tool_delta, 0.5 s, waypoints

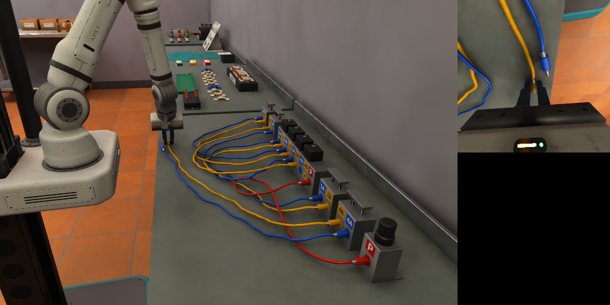R -223 511 1151, -7 94 33, -98 0 -19, 13. Base. Camera 1377, 0 44 90, 100 -1 0

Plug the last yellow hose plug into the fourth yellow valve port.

R509459354515500544487
